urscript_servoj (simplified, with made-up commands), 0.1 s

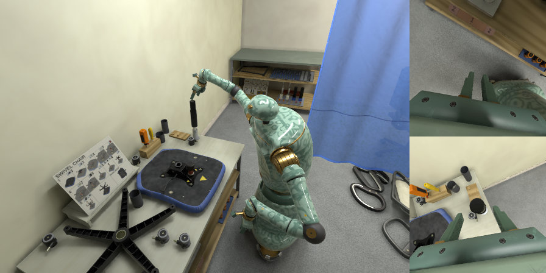R joints 153 80 -97 95 125 -134 99, 519 -564 1039, 38 -32 -87, -67 -74 -2, 68. L joints 1 62 -21 138 60 -92 64, 363 301 601, 22 -2 -97, -25 -97 -4, 18. Torso joints 127. Base. Camera 605 1009 1745, -7 -82 -57, -99 12 -5
right: servoj([2.6759, 1.3976, -1.7005, 1.6651, 2.1888, -2.3393, 1.7298])
right: rq_move(99)
left: servoj([0.0243, 1.0849, -0.3616, 2.4080, 1.0449, -1.5985, 1.1161])
left: rq_move(213)
set_torso([0.127])
set_base([0.000, 0.000, 0.0000])

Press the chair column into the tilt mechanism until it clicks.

right: servoj([2.6752, 1.3984, -1.7001, 1.6689, 2.1833, -2.3415, 1.7282])
left: servoj([0.0244, 1.0847, -0.3618, 2.4089, 1.0446, -1.5997, 1.1174])
set_base([0.000, 0.000, 0.0001])
